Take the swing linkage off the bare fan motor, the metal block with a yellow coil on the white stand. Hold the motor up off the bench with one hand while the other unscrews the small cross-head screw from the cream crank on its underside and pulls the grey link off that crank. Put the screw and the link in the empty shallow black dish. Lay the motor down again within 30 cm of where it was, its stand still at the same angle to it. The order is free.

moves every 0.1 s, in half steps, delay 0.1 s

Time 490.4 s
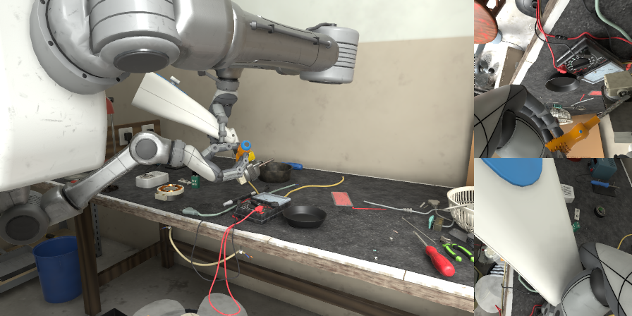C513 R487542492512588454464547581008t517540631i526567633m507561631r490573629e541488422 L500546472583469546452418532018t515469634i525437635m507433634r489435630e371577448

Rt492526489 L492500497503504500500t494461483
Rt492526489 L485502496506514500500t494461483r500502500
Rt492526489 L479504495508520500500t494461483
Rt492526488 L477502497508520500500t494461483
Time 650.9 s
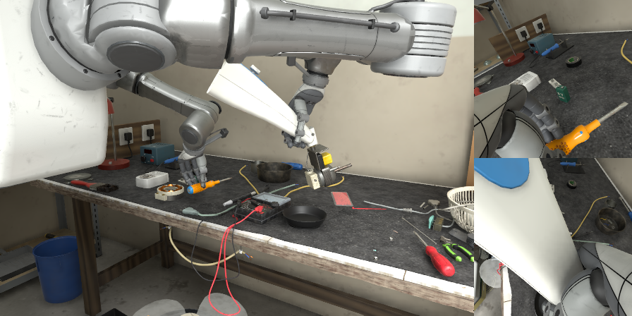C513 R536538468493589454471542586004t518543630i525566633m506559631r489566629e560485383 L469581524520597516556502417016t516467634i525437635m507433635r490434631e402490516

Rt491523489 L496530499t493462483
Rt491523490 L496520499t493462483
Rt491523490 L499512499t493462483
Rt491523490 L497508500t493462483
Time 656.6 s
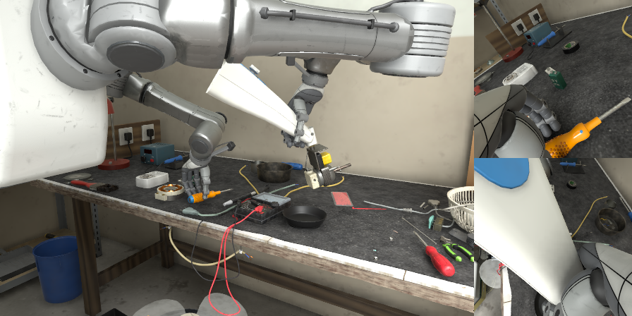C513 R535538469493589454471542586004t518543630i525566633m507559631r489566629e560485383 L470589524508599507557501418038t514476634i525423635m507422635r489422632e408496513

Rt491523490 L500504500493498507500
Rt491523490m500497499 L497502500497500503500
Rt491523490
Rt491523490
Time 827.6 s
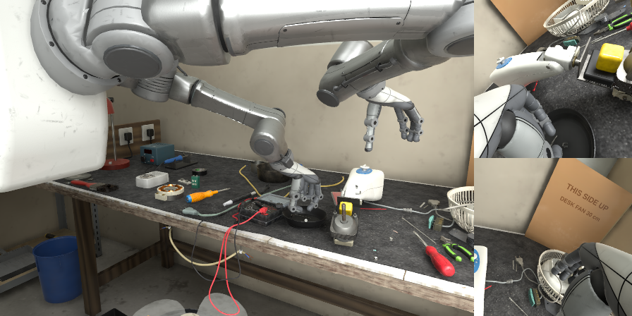C513 R589535457512598517595484527099t509494634i525608635m506608635r489609631e562478352 L544585475500600500409500458006t517465622i518433624m507453578r489455569e444498484

Lm500500502r500501502
hold
L496498499
hold
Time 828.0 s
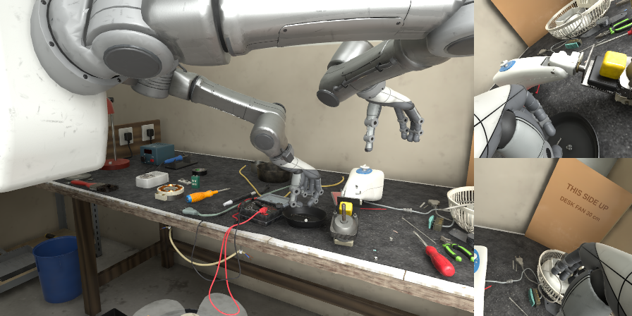C513 R589535457512598517595484527099t509494634i525608635m506608635r489609631e562478352 L544583475500600500409500458005t517465622i518433624m507453580r489457571e444495485

hold
Rt500502500i500498500m500498500r500499500 L496488501501500499500
Rt501506500i500494500m500494500r500495500 L493476504
Rt501508500i500491500m500491500r500492500 L487458507501498496500
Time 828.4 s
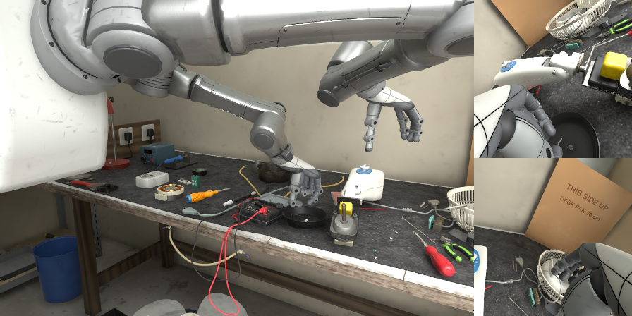C513 R589535457512598517595484527098t509494634i525608635m506608635r489609631e562478352 L544582475500600500409500458005t517465622i518433624m507453580r489456571e444495485

Rt502510500i500490500m500490500r500490500 L483444511501496496500
Rt502510500i500490500m500490500r500489500 L474434519503494494500
Rt502511500i500490500m500489500r500489500 L467434529503494494500
Rt502511500i500490500m500489500r500489500 L456442538503492494500
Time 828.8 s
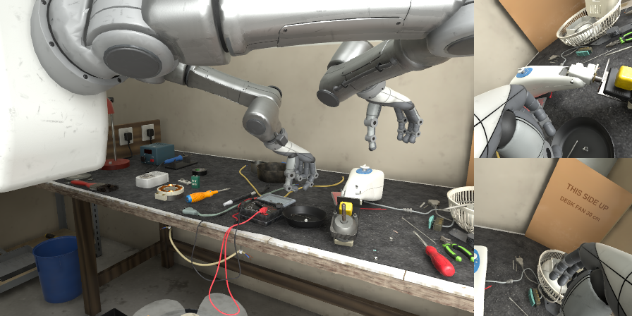C513 R589535457512598517595484527071t512507634i525594635m506595635r489596631e562478352 L540570479504600502411504455006t517465622i518433624m507453580r489456571e440486491

Rt502511500i500489500m500489500r500489500 L447454546503490497500
R489498503499496499500t500509500i500495500m500498500r500493500 L438466551503488497500
R480498505499492496500t500498500i500499500m501500500r500499500 L434474556503488497500
R464500512497486491500t500499500i500499500m500498500r500499500 L431476558503488497500
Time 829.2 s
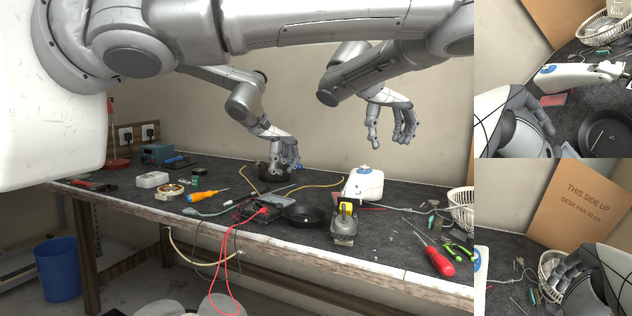C513 R588535458512598517594483529049t514520634i525583635m506585635r489584631e562478352 L530562488507600505414509449006t517465622i518433624m507453580r489456571e431476500

R450502518494480489500t500501500m500499500r500498500 L433476560501486499500
R436502523492474486500t501518497i499490498m500496499 L434476559501486499500
R426504527492470483500t500501500i500499500m500499500 L434476559503486497500
R420504530490466481500t500502500i500499500m500498500e501512533 L433476557503488497500
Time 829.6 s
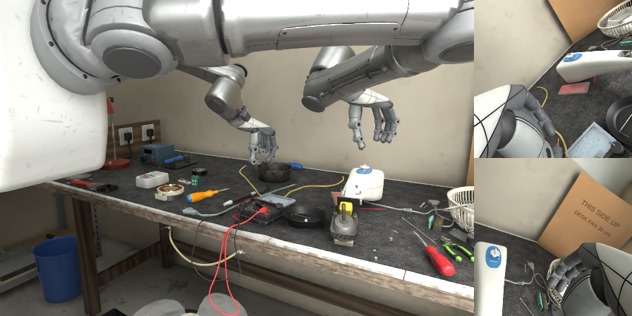C513 R578536462518597515587477544038t515526633i524578634m507583635r489583631e562479354 L517557501509599507420511442006t517465622i518433624m507453580r489456571e419471508

R420506527490466481500t499493502i501504501e504510533 L431476558503488497500
R419504529490466481500 L431476558503488497500
R422504529490466481500 L434476559503486497500
R422504529490466481500t500499500 L434478556503486497500
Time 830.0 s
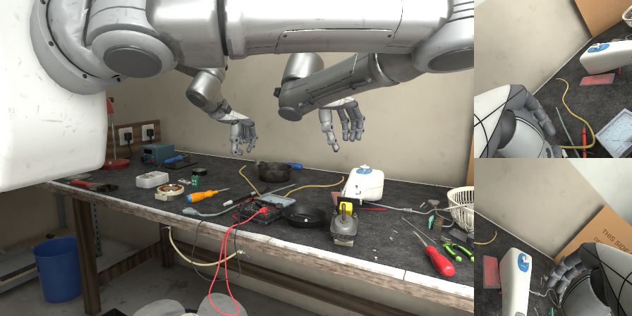C513 R562537468528595514570470565045t514520635i525581635m507581635r489583631e563482361 L503553513511599510425515435006t517465622i518433624m507453580r489456571e406466514

R422506529492466483500 L433478557503488497500
R420506527492466483500e497514545 L430480557503488497500
R420506527490466481500e495510549 L429484556501488499500
R420504527490466481500e494510551 L427490554501488499500
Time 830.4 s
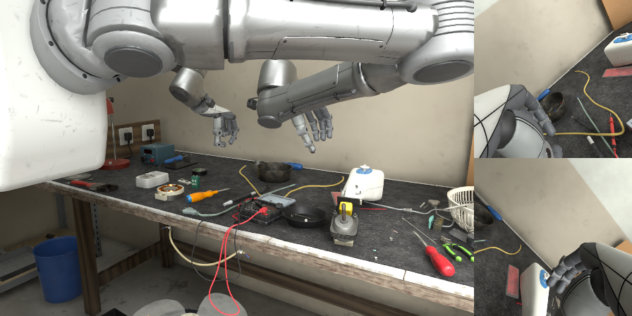C513 R549538473536592516551467579046t514520634i525581635m507581635r489583631e562485369 L491549524512598513431517430006t517465622i518433624m507453580r489456571e392462518

R420506527490466481500e492512552 L426494550504490499500
R422506529492466483500e491506554 L423496550504490499500
R422506529492466483500 L424496548504490499500
R419508529490468481500 L424496551503490497500
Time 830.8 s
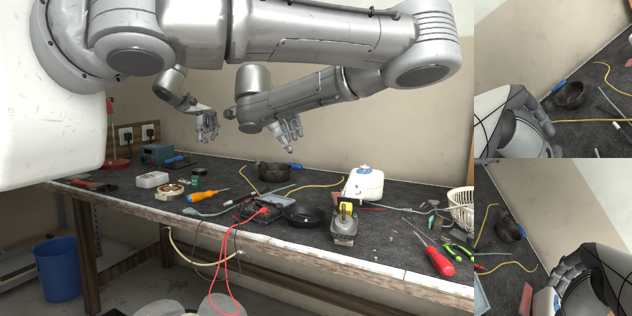C513 R533540479544588519526467591046t513520634i525581635m507581635r489583631e561487379 L477548535512598516437520425006t517465622i518433624m507453580r489456571e378461520

R413514531490468481500 L426496550504490499500
R408522537490468484500e473516579 L423496550503488500500
R405528540492468486500e471516579 L424496548501488499500
R403530541493470484500e464522583 L426496550503490497500
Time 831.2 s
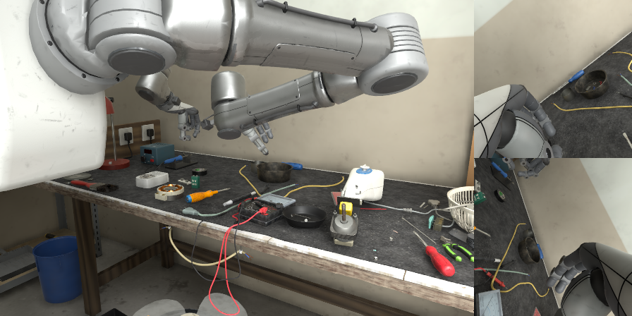C513 R516543486550583524500472596046t513520634i525581635m507581635r489583631e557490393 L461547545512597519443522421006t517465622i518433624m507453580r489456571e364460520

R402534543492470483500e455520588 L424496548504490499500
R400534544490470484500e451516587 L424496548504490499500
R400534544492470486500e447514583 L427496549504490499500
R400534544492470486500e442516578 L427494549504490499500
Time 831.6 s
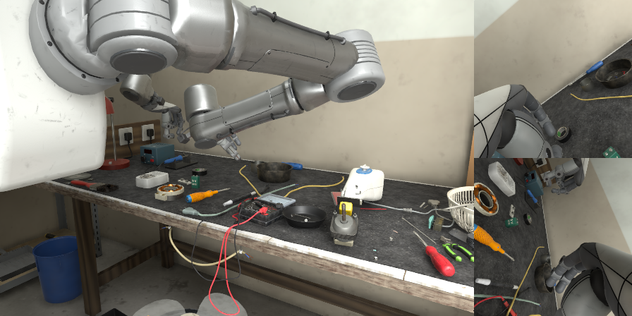C513 R496550496554579530477480595046t513520634i525581635m507581635r489583631e548494411 L446547556512597522449525417006t517465622i518433624m507453580r489456571e351459518

R402534543493470484500e440512576 L426494547503490497500
R403536541493470484500e435512571 L424496548503490497500
R409538541492470486500e438508563 L427496549504490499500
R417544541493472487500e438516554 L427494549504488499500
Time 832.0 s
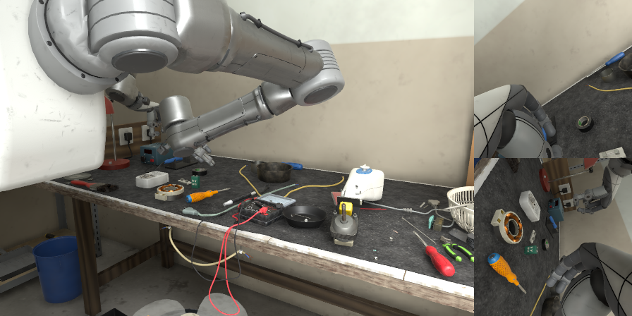C513 R476557505556574537456489589046t513520634i525581635m507581635r489583631e535496427 L430546567513596525456528415006t517465622i518433624m507453580r489456571e340459515

R433552540494476489500e443520544 L429494547504488499500
R451556533494480491500 L436496543503490500500
R467552526497484494500 L446496536503492500500
R481540518499490496500 L461496524
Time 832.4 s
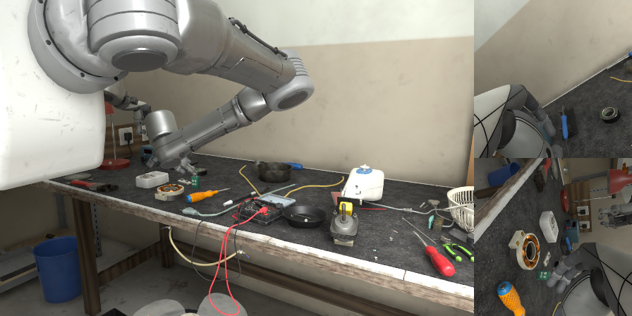C513 R460569515556571543439499579046t513520634i525582635m507581635r489583631e523499437 L414546578511595528463530412006t517465622i518433624m507453580r489456571e331459512

R491526511499494499500 L474494514501496499500
R497510503 L489496506
R501502499
hold
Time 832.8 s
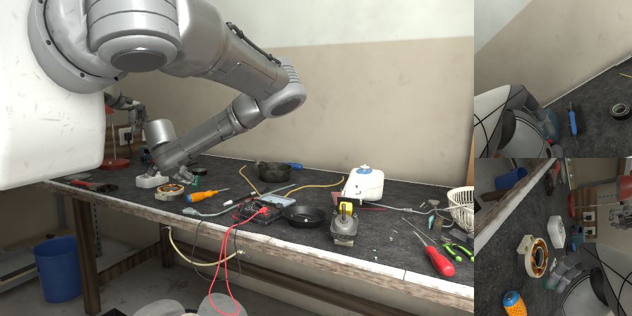C513 R458574517555570545436501577046t513520634i525582635m507581635r489583631e520503439 L410545581511595529465531411006t517465622i518433624m507453580r489456571e328459511

hold
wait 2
R504500496 L503496494
hold
hold
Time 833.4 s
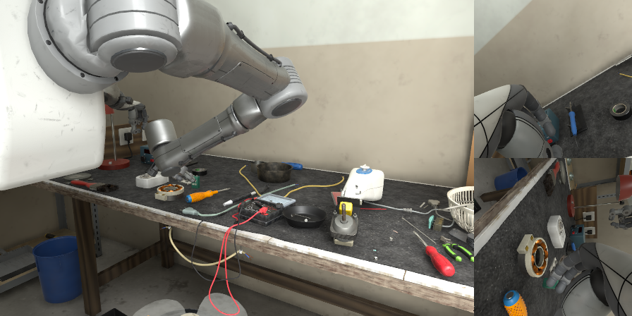C513 R459574517555571545436501577046t513520634i525581635m507581635r489583631e520503438 L410545581511595529465531411006t517465622i518433624m507453580r489456571e328459511

hold
hold
R506504503t501503500i500497500m500498500r500497500
R513510507499500501500t500505499i500498500m500499500
R521522513497500503500t501512498i499494499m500498500
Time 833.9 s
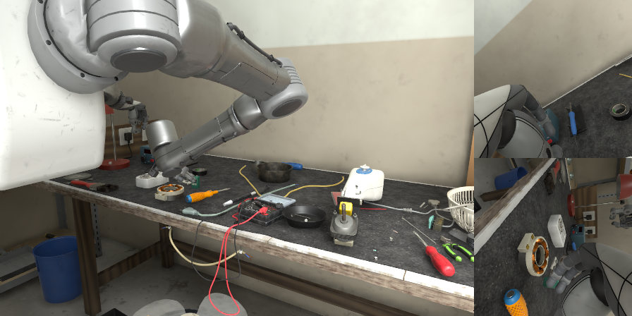C513 R459574518555571545436501577045t514520634i525581635m507581635r489582631e520504438 L410545581511595529465531411006t517465622i518433624m507453580r489456571e328459511

R529532519499500504500t500501500i500499500e504512493
R531538520497500506500
R528536520t499495501
R521534516
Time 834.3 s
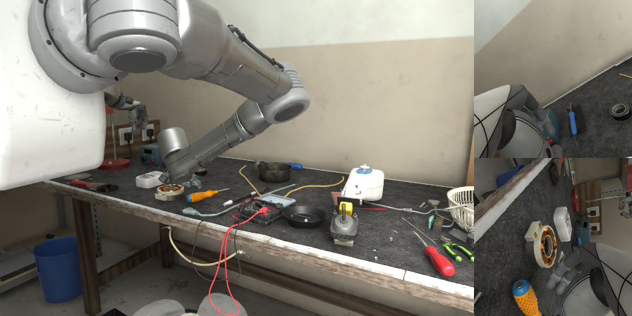C513 R465582522553573543437501577038t514524634i525578635m506579635r489580631e521506437 L410545581511595529465531411006t517465622i518433624m507453580r489456571e328459511

R514530509499498501500 L500498497
R510524504
R508522503
R506516503
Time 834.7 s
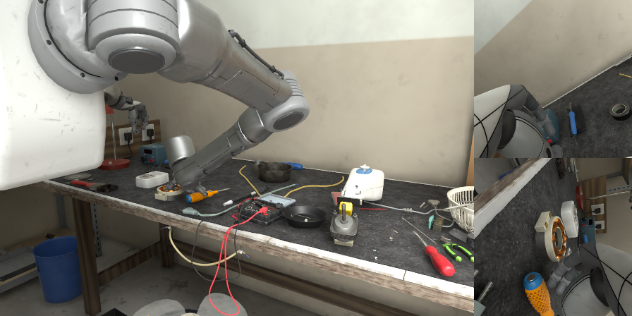C513 R468587524552574542436501577040t514523634i525578635m506579635r489580631e521510435 L410545581511595529465531411006t517465622i518433624m507453580r489456571e328459511

R504508501
R501502499
hold
hold
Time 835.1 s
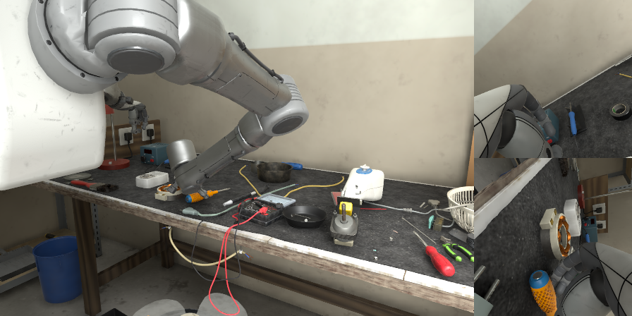C513 R468590525552574543436501577040t514523634i525578635m506579635r489580631e520512435 L410545581511595529465531411006t517465622i518433624m507453580r489456571e328459511

Rt500502500i500498500m500499500r500498500
Rt501506500i500495500m500496500r500495500
Rr500495500
Rt501505500i500495500m500496500r500495500
Rt501504500i500495500m500496500r500495500
Rt501504500i500495500m500496500r500495500
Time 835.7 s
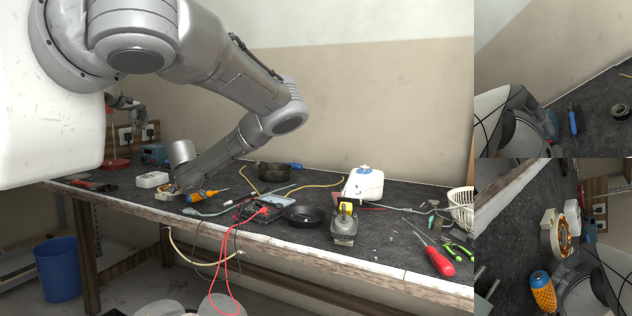C513 R468590525552574543436501577030t515529634i525574635m506575635r489575631e520512435 L410545581511595529465531411006t517465622i518433624m507453580r489456571e328459511

Rt500499500i499500500m500496501r500495500
Rm500496501r500495500
Rm500495500r500495500
Rm500494500r500495500
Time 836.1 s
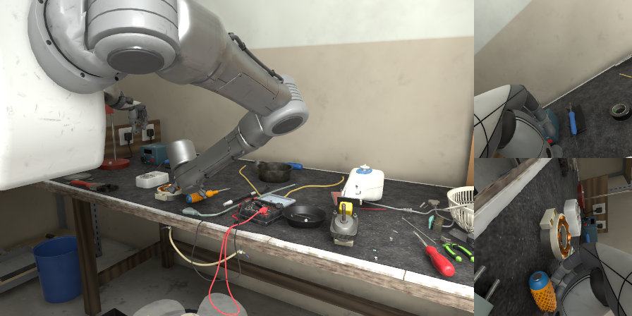C513 R468590525552574543436501577027t515529635i525572636m506570636r489568631e520512435 L410545581511595529465531411006t517465622i518433624m507453580r489456571e328459511

Rm500494500r500495500
Rm500494500r500494500
Rt501505499i500497499m500499499r500500499
Rt501511497i500494498m500499498r500502500
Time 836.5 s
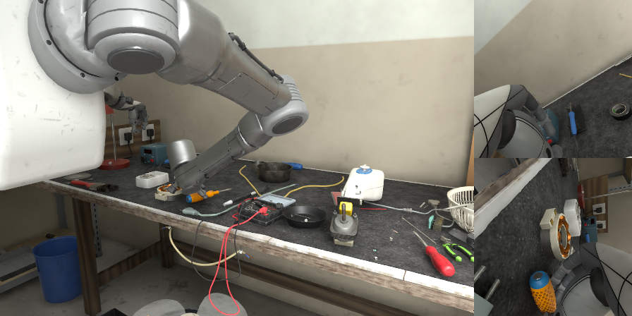C513 R468590525552574543436501577024t515528634i524573636m506564636r489561632e520512435 L410545581511595529465531411006t517465622i518433624m507453580r489456571e328459511

Rt501512497
Rt501511498i500494499m500497499
Rt501512497i499492498m500496498
Rt501513497
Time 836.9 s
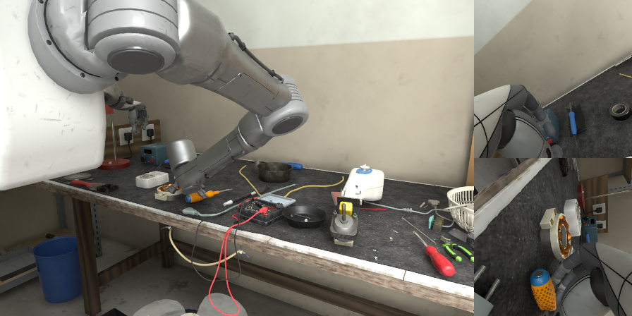C513 R468590525552574543436501577021t515531634i525571635m507565635r489563631e520512435 L410545581511595529465531411006t517465622i518433624m507453580r489456571e328459511

Rt501513497i499491498m500495498r500499500
Rt501513497
Rt501513497
Rt501513497
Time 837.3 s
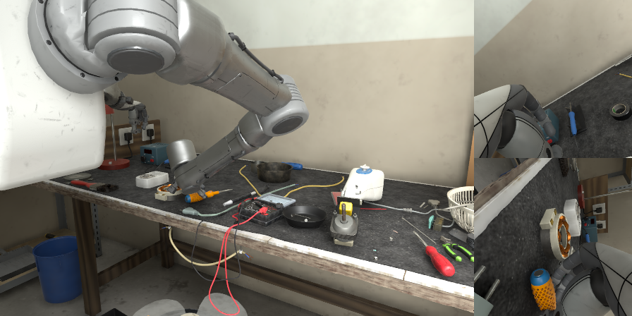C513 R468590525552574543436501577021t515532634i525571635m507565635r489562632e520512435 L410545581511595529465531411006t517465622i518433624m507453580r489456571e328459511

Rt501513497
Rt501512497i499490498
R500492497t501512497
R500482497t500512497
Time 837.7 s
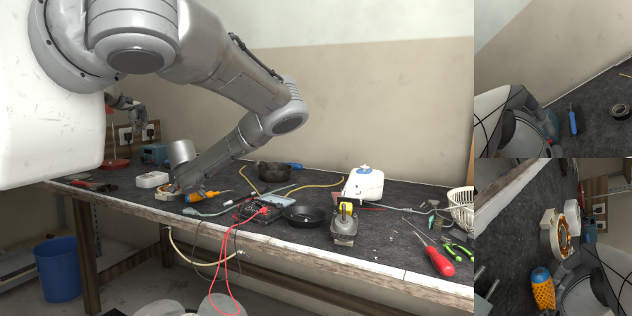C513 R468590525552574543436501577019t516532634i525571636m507563635r489562632e520512435 L410545581511595529465531411006t517465622i518433624m507453580r489456571e328459511

R501466499t500513497i499490497
R500454497t501513497e508464509
R499446499t501514496e507458510
R497448497t501516495i498489496m500496499e506462509
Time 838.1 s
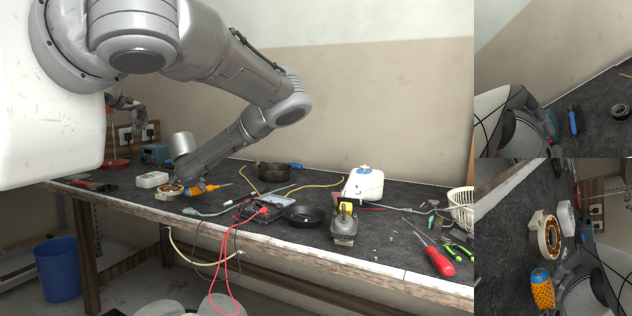C513 R468583525552574543436501577019t516532634i525571636m507563635r489562632e522508435 L410545581511595529465531411006t517465622i518433624m507453580r489456571e328459511

R500464497t501518494i498487496e504476504
Rt501518494m499495498e500492503
Rt501518494
Rt501517495i498486496
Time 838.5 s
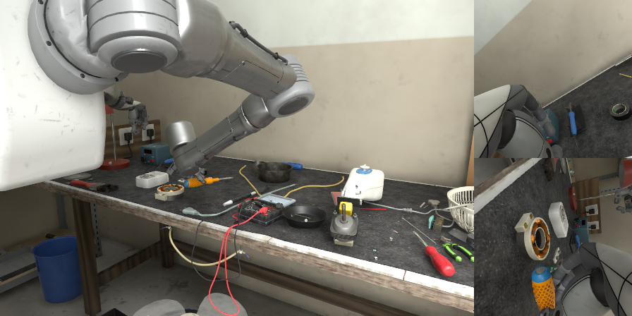C513 R468578525552574543436501577018t516533634i525571636m506563635r489562632e523503436 L410545581511595529465531411006t517465622i518433624m507453580r489456571e328459511

Rt501517495
Rt501517495
R503492494t501517495
R511484489t501517495m500496499
R524470479501496501500t500517495
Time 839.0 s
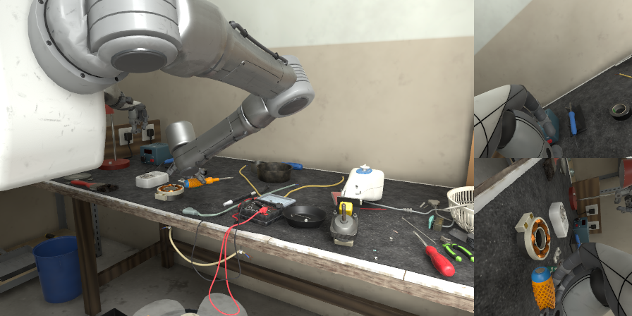C513 R468578525552574543436501577018t516533634i525571636m506563635r489562632e523502436 L410545581511595529465531411006t517465622i518433624m507453580r489456571e328459511

R537458467501492501500t500517495
R554448455500490500500t500517494e561448457
R569442444500486500500t500518494e572438442
R580446436500484500500t500518494e577438425
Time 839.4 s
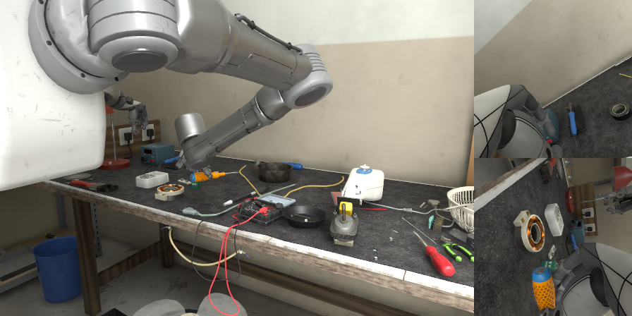C513 R475570519550574545432500574018t516533634i525571636m506562635r489562632e533496430 L410545581511595529465531411006t517465622i518433624m507453580r489456571e328459511

R586454430500484500500t500517494
R590460429499484499500t500517494
R590464429499484499500t500517494
R592466428500484500500t500517495
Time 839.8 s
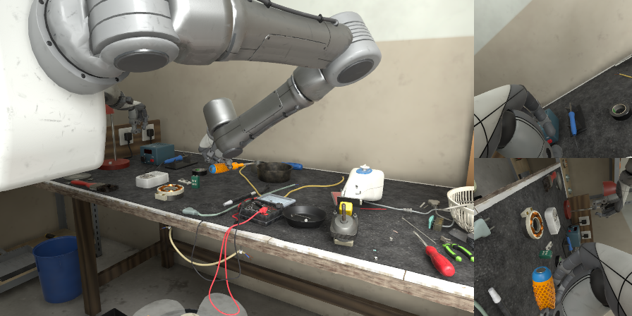C513 R489562508545574550425500567017t516533634i525571636m506562635r489562632e548485412 L410545581511595529465531411006t517465622i518433624m507453580r489456571e328459511

R592468428499484501500t500517495i499485495
R592468428499482501500t499517495
R593470429500482500500t499517495
R594476425500482500500t499518495i498486496m501497499
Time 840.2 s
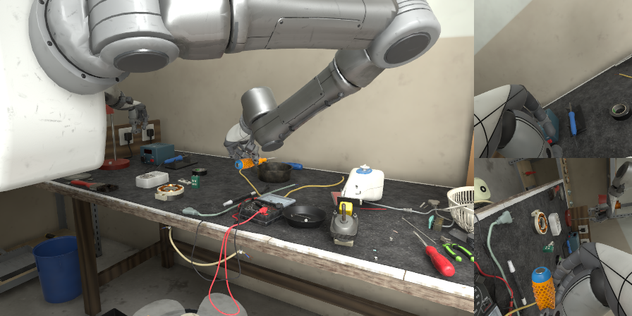C513 R507555494539574555418500557017t516533634i525571635m506562635r489562632e559477388 L410545581511595529465531411006t517465622i518433624m507453580r489456571e328459511

R594482425497480500500t499518495
R593488423497478500500t499518495
R593492423500478500500t499518494
R594496422500478500500t499518494
